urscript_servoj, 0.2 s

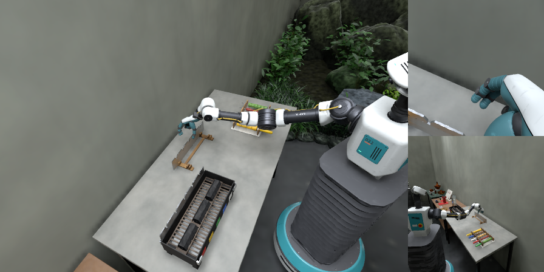R joints 51 49 48 30 -62 34, 547 -709 123, 30 18 -94, 52 -86 0, 66, tips 15 6 124, 24 87 125, 6 87 125, -10 41 67, -21 39 60. Torso joints 293. Base. Camera 925 181 1030, -35 -63 -69, -84 53 -6
servoj([0.8887, 0.8626, 0.8362, 0.5298, -1.0860, 0.6007])
rq_move(80)
set_thumb([0.015, 0.006, 0.124])
set_index([0.024, 0.087, 0.125])
set_middle([0.006, 0.087, 0.125])
set_ring([-0.010, 0.041, 0.067])
set_little([-0.021, 0.039, 0.060])
set_torso([0.293])
set_base([0.000, 0.000, 0.0000])

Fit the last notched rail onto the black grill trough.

servoj([0.8444, 0.8660, 0.8439, 0.5503, -1.0569, 0.6104])
rq_move(132)
set_thumb([0.015, 0.018, 0.124])
set_index([0.023, 0.075, 0.125])
set_middle([0.006, 0.077, 0.125])
set_ring([-0.010, 0.040, 0.067])
set_little([-0.021, 0.039, 0.059])
set_base([0.000, 0.000, -0.0001])
